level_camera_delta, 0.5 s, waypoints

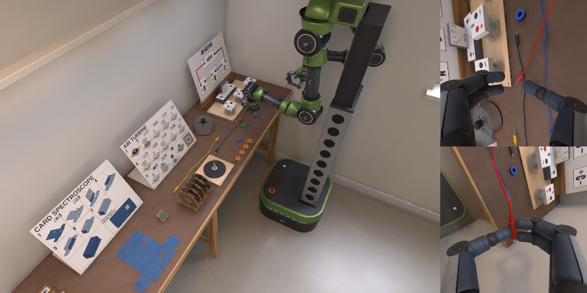R 424 1137 1600, -54 79 30, -55 -60 58, 5, tips 0 -12 127, 12 10 130, -12 11 130. L 145 1200 1423, -20 78 60, 60 58 -55, 26, tips 0 22 129, 12 -21 130, -12 -21 130. Base. Camera 2138, -2 73 68, 100 2 0

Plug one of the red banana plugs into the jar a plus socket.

R551491482499480471495t500509495i500493497m500493496 L514515534467530511501t500500500i500500500m500500500
